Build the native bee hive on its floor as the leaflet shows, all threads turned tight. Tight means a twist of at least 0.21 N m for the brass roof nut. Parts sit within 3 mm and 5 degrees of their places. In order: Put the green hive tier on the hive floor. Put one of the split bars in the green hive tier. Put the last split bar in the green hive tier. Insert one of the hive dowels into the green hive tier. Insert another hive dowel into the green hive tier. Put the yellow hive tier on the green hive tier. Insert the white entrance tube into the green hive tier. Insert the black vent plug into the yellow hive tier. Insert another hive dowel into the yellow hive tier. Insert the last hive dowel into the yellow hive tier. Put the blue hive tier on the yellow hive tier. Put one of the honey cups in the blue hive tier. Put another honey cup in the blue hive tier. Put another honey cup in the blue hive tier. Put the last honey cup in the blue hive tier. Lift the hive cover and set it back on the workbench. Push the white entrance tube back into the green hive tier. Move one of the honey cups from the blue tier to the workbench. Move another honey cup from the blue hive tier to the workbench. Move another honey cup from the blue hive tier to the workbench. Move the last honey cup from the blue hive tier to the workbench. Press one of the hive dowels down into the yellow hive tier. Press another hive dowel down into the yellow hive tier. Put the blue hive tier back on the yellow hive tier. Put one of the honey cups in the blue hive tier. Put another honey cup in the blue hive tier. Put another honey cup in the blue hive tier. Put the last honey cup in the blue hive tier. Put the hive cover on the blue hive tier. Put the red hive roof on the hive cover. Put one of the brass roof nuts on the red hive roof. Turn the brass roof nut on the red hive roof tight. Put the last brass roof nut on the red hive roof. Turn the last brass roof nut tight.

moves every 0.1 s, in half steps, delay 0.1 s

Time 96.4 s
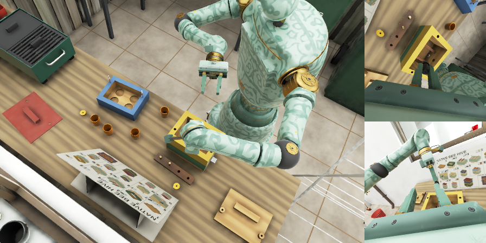C562 R544712394486508401402514515045e521736506 L531732357507592540513460591014e599696326

R436480509483500518500 L496408576523504498500
R461482484492500510500 L496408576521506497500
R486484478 L499408574521506497500
R495492488 L499414571521506497500
L498432558517504498500
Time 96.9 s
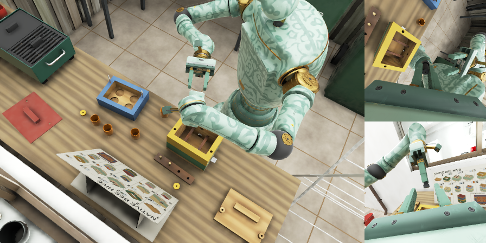C562 R532707394486496401401504514045e520734513 L531708377511582556516443580014e592689331

R500500500 L499454541513502499500
L502476523
L501488510504500499500
hold
L500498503
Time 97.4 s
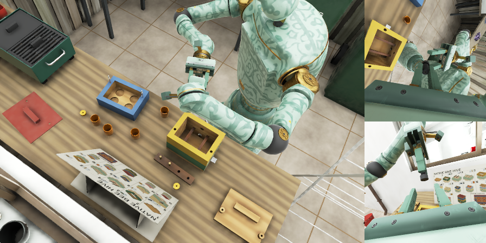C562 R532707394486496401401505514045e520734513 L530699385513577562516436575014e587686335

hold
hold
R498492486
R493486471499500499500
R493484466
R495486470
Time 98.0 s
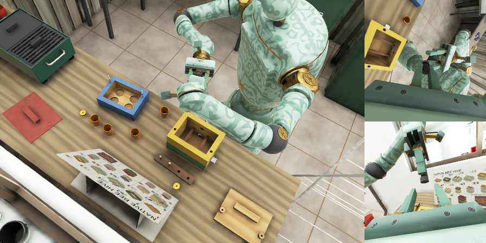C562 R531706391486496401401505514045e519733510 L530699385513577562516436575014e587686335

R498490483
hold
hold
R501498501500500500460
R500498500500500500460
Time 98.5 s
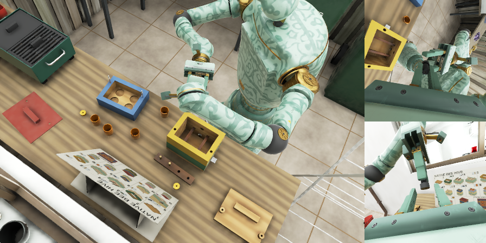C562 R531704386486496401401505514045e519732506 L530699385513577562516436575014e587686335

R500500500500500500460
R503500500500500500478
hold
hold
L501498501501500501522
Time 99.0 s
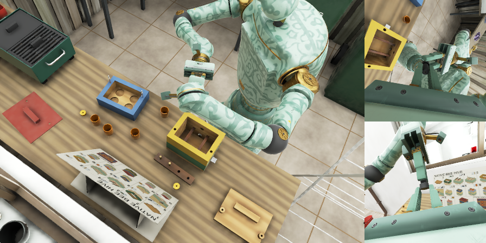C562 R530704386486496401401506514021e519732506 L530699385514577562516436575014e587686335

hold
hold
hold
L498486489499500501500
L495464470
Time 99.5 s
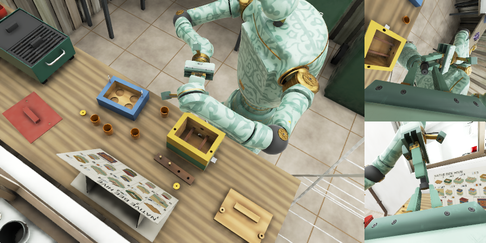C562 R531704386486496401401506514021e519732506 L530699385513577563517436575036e587687335

L492450459485496508500
L491454460468490521500
R505504512501500499500 L492460461454486530500
R508516527 L492462461449484533500
R517544533509500492500 L491460463449484533500
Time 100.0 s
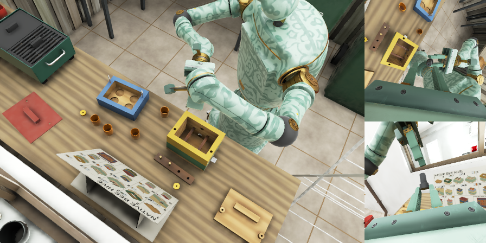C562 R531705388486497401401506514021e519732506 L528688374496590543519458589036e591676337

R528576526521502478500e506518519 L491458463450486534500
R540598515530502468500e507518505 L491456460450486537500
R548608511532502463500e509520498 L491456460451484538500
R547610514533502465500 L493458466457486533500
R546608515535504464500 L496466474466488525500
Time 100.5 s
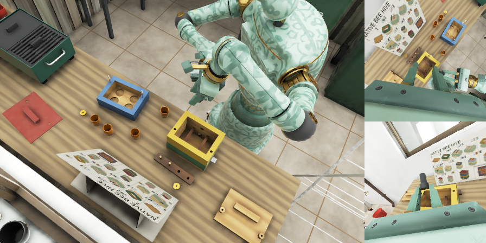C562 R539727393486520403405525519021e521738510 L525678364463593498511506599036e599666337

R546608515535506464500 L497476484478492517500
R546608515534508466500 L498488491
R545608514534510466500e518528481
R546606515534510466500e518526478
R536588510530510473500e514522479
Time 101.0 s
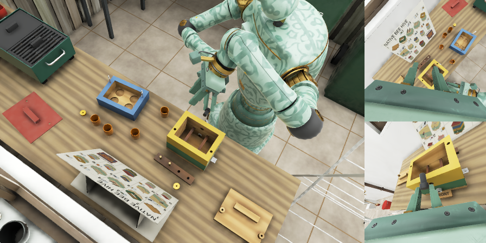C562 R551756397491552415419545536021e526746507 L524673361454587484505520598036e602663338

R518560500519506483500
R506532492512504489500
R502516493
hold
R500500500500500500500
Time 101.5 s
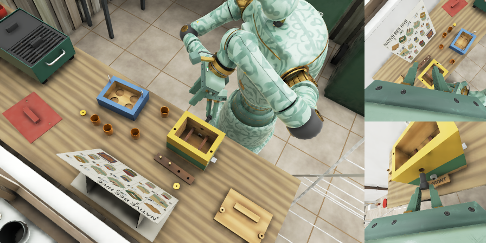C562 R554768396495564423426550546021e528749503 L524674361454587484505520598036e602663338

R500498500 L501500501
hold
hold
R500500497501500499500
R497500494
R495498488
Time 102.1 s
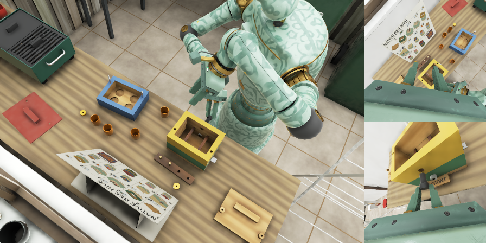C562 R554768396495564424427550546021e528749502 L524674361454587484505520598036e602664338

R494498487
R491498487
R491498487
R491500487
R492500485
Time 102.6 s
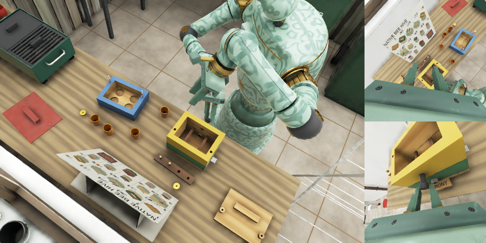C562 R552768393496564424427550546021e528748500 L524674362454587484505520598036e602664338

R492500488
R493498490
hold
hold
R491500487
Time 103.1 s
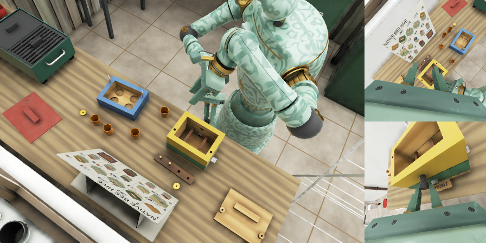C562 R552768392496565424427550547021e528747499 L525674362454587484505520598036e602664338

R487500482497502503500
R488498484
hold
hold
hold
R487502482
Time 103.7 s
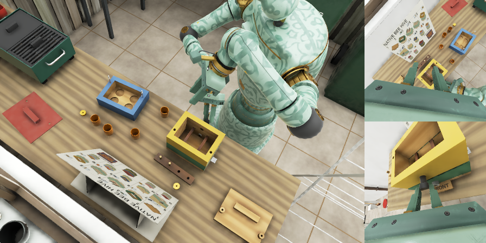C562 R551768391496564424427550546021e528747498 L525673362454587484505520598036e602664338

R481504476
R480504472
R479502473
R477502472
R476502470497504503500
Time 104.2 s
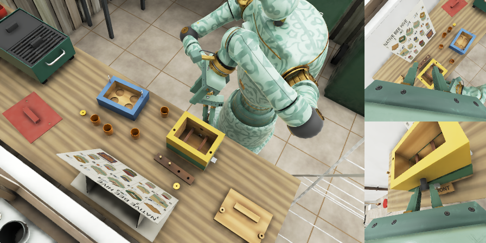C562 R550768389496564424427550546022e528747497 L525673362454587484505520598036e602664338

R477504472 L497502494500500500500
R481504476
R488506489500502503500 L496504493
R494506500501500501500
R497506503
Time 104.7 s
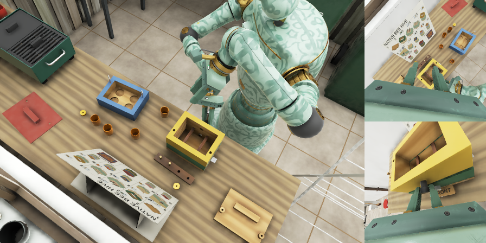C562 R549767387496564423427550546022e528746496 L525673362454587484505521598036e602663338

R500504503
R500502503
hold
hold
R495496494500502500500
R491494490
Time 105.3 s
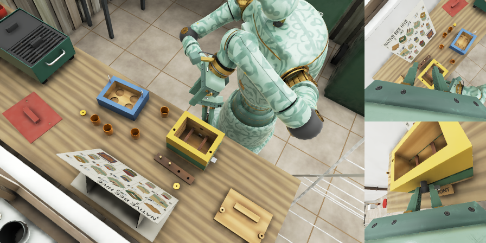C562 R549768388496564424426550546021e528747497 L524674361454587484505520598036e602664337

R488494487499502501500
R485498484
R483500481
R481502476
R481502476
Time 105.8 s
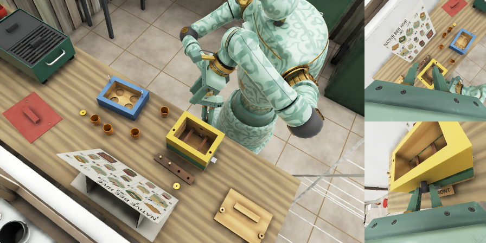C562 R549767388497565424427550546021e528746496 L525673362454587484505521598036e602664338

R483504481
R489504491500502503500
R497504503501500501500
R501504504
R501504504
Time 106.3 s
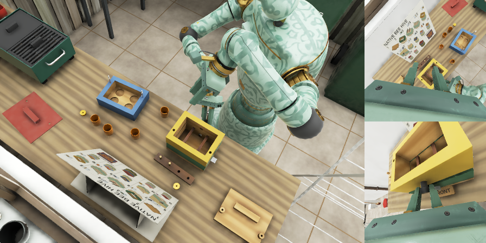C562 R549767387497565424426550546021e527746496 L525674361454587484505520598036e602664337

R501500504
hold
R501498501
hold
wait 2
R496496496500502500500
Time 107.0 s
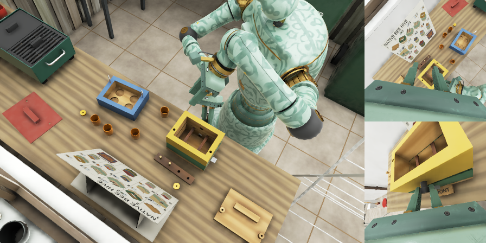C562 R549767388497565424426549546021e528746496 L524674361454587484505520598036e602664337

R492496491499504501500
R489496488
R487498485
R484500482e498492491
R481502479
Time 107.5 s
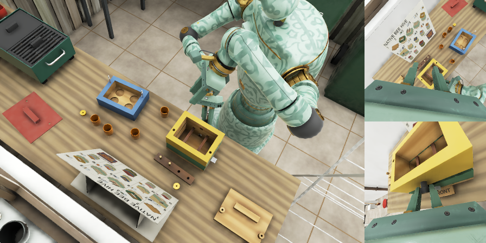C562 R549767387496565424427550546021e528746495 L525673362454587484505521598036e602664338

R481502479
R484504482
R490504492500502503500
R497504503501500501500 L497502494
R503504506
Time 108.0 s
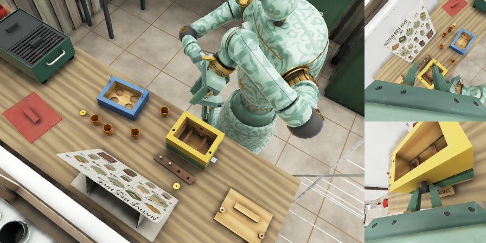C562 R549766387497566425427550546021e527744495 L525674362454587484505520598036e602664338

R503504506
R501500504501500499500
hold
R501498501
hold
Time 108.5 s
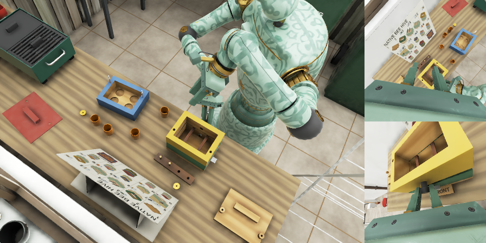C562 R549767388497566425427549546021e527744496 L524674361454587484505520598036e602663337

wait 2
R497496497499502501500
R492496491497504503500
R488496487
R487498485
R484500482
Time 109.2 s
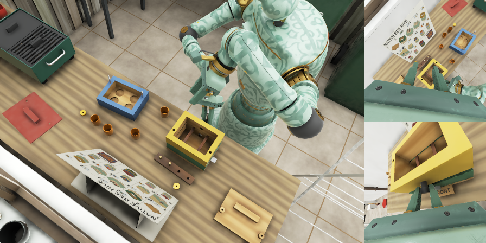C562 R549766387497566425427550547021e527744495 L525673362454587484505521598036e602663338

R484502479
R484502479
R484502482
R490502492500502500500
R497502503503500500500
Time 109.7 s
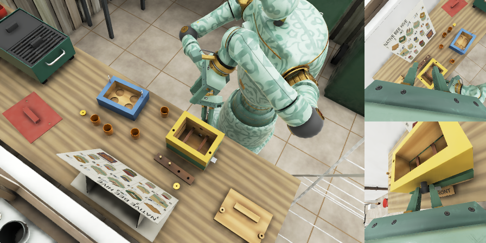C562 R549766387497566425427550547021e527744494 L525673362454587484505521598036e602664338

R503504506
R504502507
hold
hold
R501498501
hold
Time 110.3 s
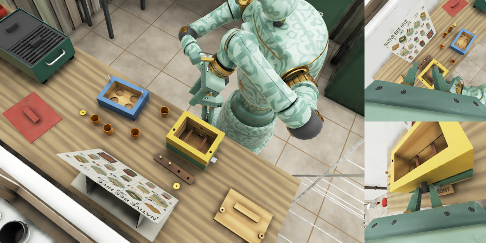C562 R549767388497567426427549547021e527744495 L524674361454587484505520598036e602664337

hold
R501502501499500501500
R503506500494500503500
R503506500494500503500
R503506500496500504511
hold
